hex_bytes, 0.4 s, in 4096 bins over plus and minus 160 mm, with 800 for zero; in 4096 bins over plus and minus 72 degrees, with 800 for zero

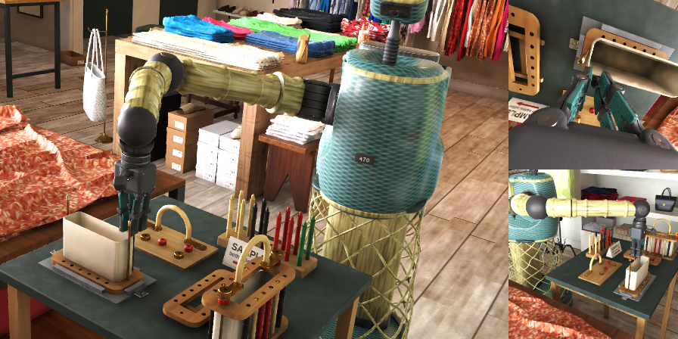R -207 660 1300, 0 100 -1, -84 1 55, 15. Base. Camera 801, 4 36 93, 99 -10 0

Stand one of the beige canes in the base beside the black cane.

7F6805718800800800D1A800800800
